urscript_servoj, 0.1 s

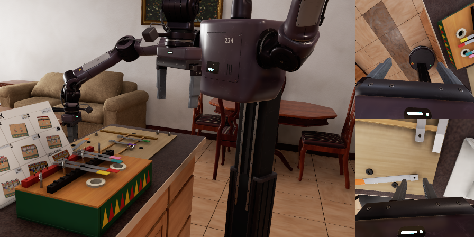R joints 80 66 -126 46 -53 26 -54, 406 -657 71, -1 1 -100, 71 70 0, 38. L joints 143 32 -131 104 -72 40 152, 478 185 410, 0 0 -100, 0 -100 0, 110. Torso joints 921. Base. Camera 961 778 548, -62 -75 -24, -78 63 5
servoj([1.4037, 1.1555, -2.1931, 0.8054, -0.9164, 0.4547, -0.9511]) # right
rq_move(168) # right
servoj([2.4944, 0.5568, -2.2899, 1.8096, -1.2544, 0.6911, 2.6525]) # left
rq_move(0) # left
set_torso([0.921])
set_base([0.000, 0.000, 0.0000])

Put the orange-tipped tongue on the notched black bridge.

servoj([1.3364, 1.1115, -2.1650, 0.7103, -0.8939, 0.4995, -0.9811]) # right
servoj([2.4955, 0.5623, -2.2882, 1.8193, -1.2535, 0.6870, 2.6577]) # left
set_torso([0.923])
set_base([0.000, 0.000, 0.0003])
